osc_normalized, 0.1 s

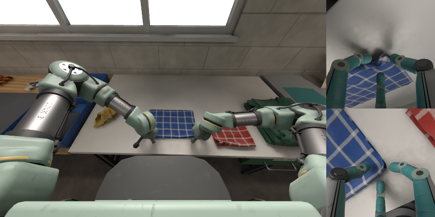R 403 -194 846, 26 -1 -97, -91 -32 -24, 40, tips 0 -28 147, 24 14 147, -24 14 147. L 412 74 847, 31 0 -95, 8 100 3, 40, tips 0 28 146, 24 -14 147, -24 -14 146. Base. Head 0 49. Camera 104 -1 1427, 66 0 -75, 0 -100 0

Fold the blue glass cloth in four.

[-0.005, 0.000, 0.000, 0.001, 0.006, 0.000, 0.46, 0.000, 0.000, 0.000, 0.000, 0.000, 0.000, 0.006, -0.002, 0.003, -0.003, 0.001, 0.000, 0.000, 0.000, 0.000, 0.44, 0.000, 0.000, 0.000, 0.000, 0.000, 0.000, 0.008, 0.002, -0.001, 0.000, 0.000, 0.000, 0.000, 0.000]
